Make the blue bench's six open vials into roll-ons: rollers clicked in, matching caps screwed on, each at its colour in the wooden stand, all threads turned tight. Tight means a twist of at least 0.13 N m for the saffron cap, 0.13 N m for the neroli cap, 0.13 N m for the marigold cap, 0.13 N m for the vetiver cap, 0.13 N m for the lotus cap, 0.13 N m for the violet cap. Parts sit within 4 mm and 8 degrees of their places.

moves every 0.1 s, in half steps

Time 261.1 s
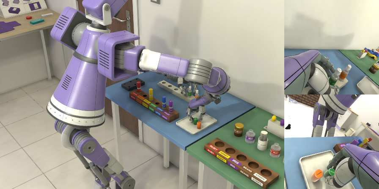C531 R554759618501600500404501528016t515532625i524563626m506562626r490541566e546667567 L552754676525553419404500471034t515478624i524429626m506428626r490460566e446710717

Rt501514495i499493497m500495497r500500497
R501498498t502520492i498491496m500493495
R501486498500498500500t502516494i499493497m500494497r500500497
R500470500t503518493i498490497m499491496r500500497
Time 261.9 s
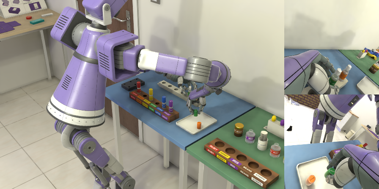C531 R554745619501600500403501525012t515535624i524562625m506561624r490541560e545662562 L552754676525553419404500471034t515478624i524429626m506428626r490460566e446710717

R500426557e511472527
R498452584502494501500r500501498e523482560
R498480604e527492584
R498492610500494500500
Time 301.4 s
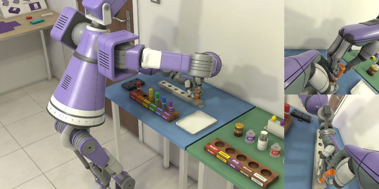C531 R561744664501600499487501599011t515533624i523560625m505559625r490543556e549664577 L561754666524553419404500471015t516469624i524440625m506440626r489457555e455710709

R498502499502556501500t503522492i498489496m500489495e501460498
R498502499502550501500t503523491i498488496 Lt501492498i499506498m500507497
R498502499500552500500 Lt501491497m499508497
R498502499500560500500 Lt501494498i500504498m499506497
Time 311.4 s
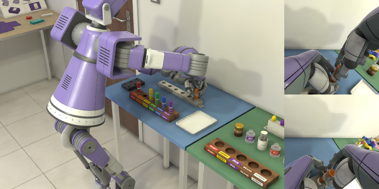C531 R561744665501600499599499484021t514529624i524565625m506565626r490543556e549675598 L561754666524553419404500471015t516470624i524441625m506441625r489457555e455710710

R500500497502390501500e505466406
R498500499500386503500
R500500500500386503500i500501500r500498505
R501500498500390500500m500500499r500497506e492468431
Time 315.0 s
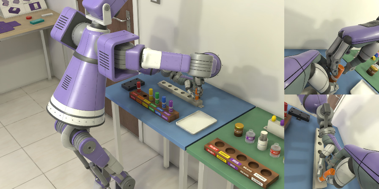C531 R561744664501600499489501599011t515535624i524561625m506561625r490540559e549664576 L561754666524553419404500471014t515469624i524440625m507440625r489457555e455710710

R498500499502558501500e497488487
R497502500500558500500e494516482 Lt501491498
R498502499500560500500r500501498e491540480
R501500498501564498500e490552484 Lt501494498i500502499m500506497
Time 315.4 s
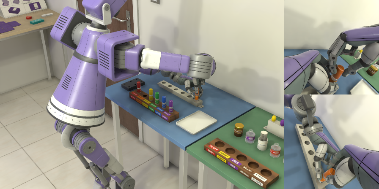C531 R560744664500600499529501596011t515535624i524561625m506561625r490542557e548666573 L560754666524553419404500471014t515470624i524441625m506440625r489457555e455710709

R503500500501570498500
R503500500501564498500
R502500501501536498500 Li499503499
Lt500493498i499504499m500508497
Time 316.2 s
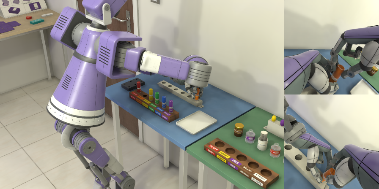C531 R561744664501600500564500576011t515535624i524561625m506561625r490542556e547673573 L561754666524553419404500471014t515469624i524440626m506440625r489457556e455710709

Rt504530487i497483494m500483492 Lt503471488i497515494m499518491
Lt503470487i497516494m498519490
Lr500499500
Li497515494
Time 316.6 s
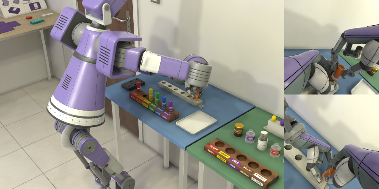C531 R561744664501600500564500577011t516534624i523561625m507560625r490543556e547673573 L561754666524553419404500471012t516469624i524442625m511441625r489457556e455710709

hold
hold
R500500500500524500500
R500500500500546500500
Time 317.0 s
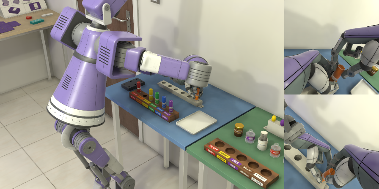C531 R561744664501600500569500573011t516534624i523561625m508560625r490543556e547673574 L561754666524554419404500471012t516468624i524441625m510441625r489457556e455710709

R500500500500554500500
R499500502500550500500 Lt502473489i498513495r500500499
R500500500500546500500 Lt503470487i497514494m495520489
R500500500500542497500 Li497514494
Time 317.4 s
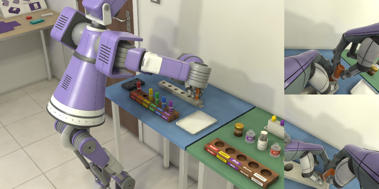C531 R561744664500600500590500544011t513534624i523560625m508560625r490543556e548677580 L561754666524553419404500471012t516468624i524441625m509441625r489457556e455710709

R500500500498538499500
R500500500500534500500t507531486i498486494e502506533 Lm498519490
R500500500500528500500
R500500500500520500500t510531486m497482491
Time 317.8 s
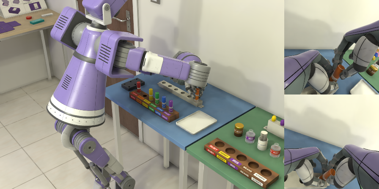C531 R561744664501600500598499521011t511534624i524558624m508561626r490543556e548679586 L561754666524554419404500472012t516468624i524441625m510441625r489457555e455710709

R500500500500514500500 Lm495521489
R500500500500512500500
R500500500498512499500
R500500500498514499500t511530486i496486494 Lt505471487m500519490
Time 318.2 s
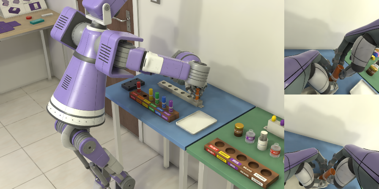C531 R561744664501600500599499512009t511535623i525559625m505560625r490543556e548680588 L561754666524553419404500472012t514468623i523441625m504441625r489457555e455710709

R500500500500514500500
R500500500500514500500
R500498500500512500500 Li498515494m504517491
R498498499500512500500t512530486i496484494
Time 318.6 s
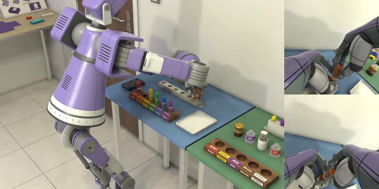C531 R561744664501600499600499503009t511536623i525560625m505560625r490543556e548681591 L561754666524553419404500472012t515468623i524441625m502441625r489457555e455710709

R500500500500496500500 L500500500500500500500
L501498498t503472488m498521489
hold
hold
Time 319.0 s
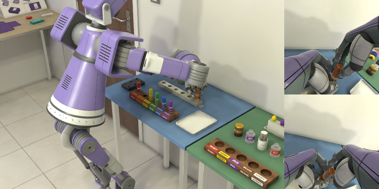C531 R561744664501600499600499505009t513535623i526560625m505559625r490543556e548681590 L561754666524554419404500472012t515467623i525441625m505440626r489457555e455710709

Rt512530486i495483493
R500500500500496500500t512527488i495485493m500486492 Lt502485495i498508497m501511495
R500500500500488500500t512525489i496486494m500487493 Lt501500500i501500500m501500500
R500500500500474500500t511523491i496486495m500488494 Lt501501500i500499500m501499500
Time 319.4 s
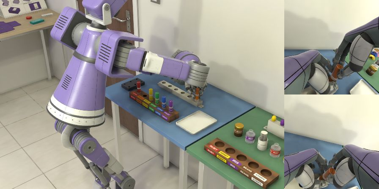C531 R561744664501600499600499509010t516535624i525561625m505559625r490543556e548681589 L561753666524553419404500472013t514468623i525440626m504439626r489457555e455710709

R500498500500460500500t509522491i497486495m500490495 Lt501502500i500498500m500499500
R501488498500458500500t503521492i496484494m500493497 L497496510t501501500i500498500m500499499
R500470500500468500500t498520493m500497499 L490486528t500502500i500497500m500498499
R492452494500474500500t496519493m500498499e503466468 L478480549t500509500i500490499m500492499r500502504
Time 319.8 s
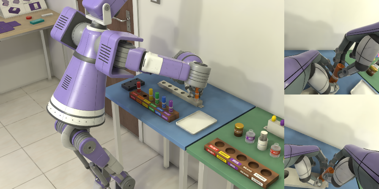C531 R561742664501600499594500534009t523535624i523563626m505554623r490543556e548678582 L560752668524553419404500472018t515470623i525437626m504437626r489457555e454709711

R480440486502472501500t496519493e501460457 L462480565t500509501i500490499m501492500r500503506
R457450467502464501500t496519493i498484494e494464438 L449484572t500506501i499492500r500502507
R431476449500454500500t496519493m501498499 L443488572i499497500m501498500r500501506
R410492452500446500500 L442488571498498499500i499500500m501499500r500500505
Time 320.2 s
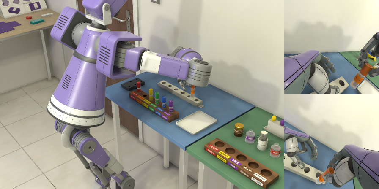C531 R552732658501600500582499557010t520535624i523563626m505556624r490543556e547671570 L551749682524554419404501471035t515478624i525428625m505429625r490459563e443708720

R400500480499444502500 L441492568i499501500
R400500521499442502500t497518493m500496498 L443494570
R406502555499440502500t497515494i498486495m500497498e514506545 L447492568e449490528
R412502573499440502500t497513496i498487496m500498499e521506572 L457494555
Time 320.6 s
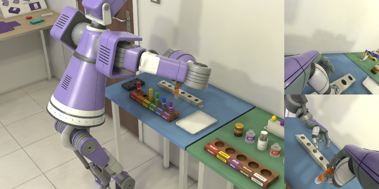C531 R532732660501600500552500585010t517535624i524562626m506558624r490543556e546672569 L539747696525553419404501470035t515478624i524429625m506429625r490459566e431707726

R417500577499442502500i498488496e519506580 L471494538
R417500577502442501500t500515495i497487496m500495498e514506587 L481498523499500502500
R417498577502442501500t502518493i497487495m500494497e511500591
R413500566502444501500t502519493m500493497e506500590
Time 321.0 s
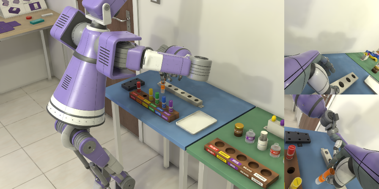C531 R515733676501600500513500599011t515534624i524561625m505559625r490543556e550673587 L534746702525553419404500471035t515478624i524429625m506429625r490459566e427706728

R405500546502448501500
R406504516499454502500
R420504484500460500500
R446510468502468501500
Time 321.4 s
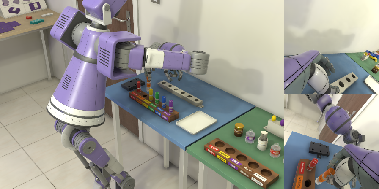C531 R496733681501600500479500598011t515534624i524561625m505559625r490543556e550674600 L535746702525553419404500471035t515478624i524429625m506429625r490459566e427706729

R470520473500478503500
R486520486499488502500
hold
hold
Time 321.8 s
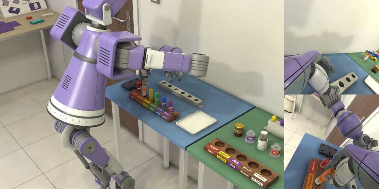C531 R492736677500600500468500595011t515534624i524561625m505559625r490543556e549675599 L535746702525553419404500471035t515478624i524429625m506429625r490459566e427706729

hold
hold
R502502501
R505504504
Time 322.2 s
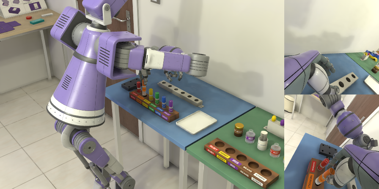C531 R492736677500600500469500595011t515534624i524561625m505559625r490543556e549675599 L535746702525553419404500471035t515478624i524429625m506429625r490459566e427706729

R506506505
R505510504
R500512500
R498512499
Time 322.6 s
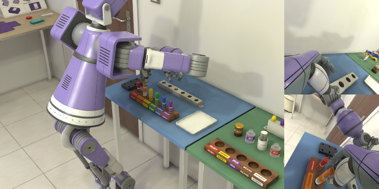C531 R493738678500600500469500595011t515534624i524561625m505559625r490543556e549676599 L535746702525553419404500471035t515478624i524429625m506429625r490459566e427706729

R500512500
R500512500
R500512500i497486495m501494498
R500512500
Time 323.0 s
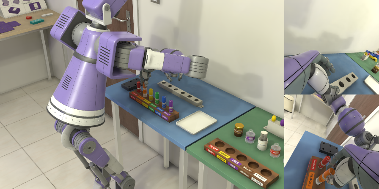C531 R493741678500600500469500595011t515534624i524561625m505559625r490543556e549678599 L535746702525553419404500471035t515478624i524429625m506429625r490459566e427706729

R500512500e500500500
R500512500
R500512500
R501512498
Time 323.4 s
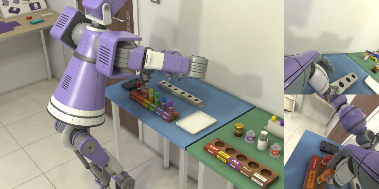C531 R493743678500600500469500595011t515534624i524562625m506559625r490543556e548679599 L535746702525553419404500471035t515478624i524429625m506429625r490459566e427706728

R500510500
R500508500
R500500500
hold
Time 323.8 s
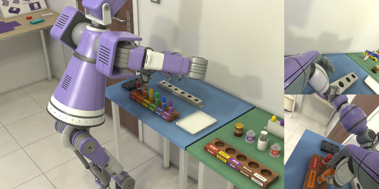C531 R493744678500600500469500595011t515534624i524562625m506559625r490543556e548679599 L535746702525553419404500471035t515478624i524429625m506429625r490459566e427706728

hold
hold
hold
hold
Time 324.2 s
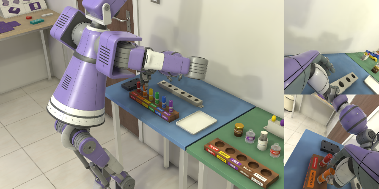C531 R493744678500600500469500595011t515534624i524562625m506559625r490543556e548679599 L535746702525553419404500471035t515478624i524429625m506429625r490459566e427706728

R500500500t502515495i498488496m500495498 L496494505
Rt501506498i499495498m500498499 L494488508
Rt500499500i500501500m500501500 L490482512
R500498500t500499500 L489478514
